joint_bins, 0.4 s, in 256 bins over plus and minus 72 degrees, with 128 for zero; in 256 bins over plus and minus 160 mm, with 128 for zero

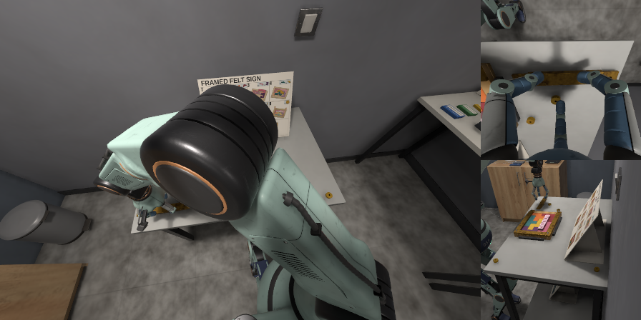R joints -59 35 94 -12 46 8, 251 461 61, 0 0 -100, 51 86 0, 61, tips 0 -39 146, 33 19 146, -34 19 147. Torso joints 203. Base. Camera 45 201 656, 52 -7 -85, -14 -99 0

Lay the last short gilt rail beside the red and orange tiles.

127 132 125 128 127 127 110 128 128 128 128 128 128 128 128 128 128 128 128 128
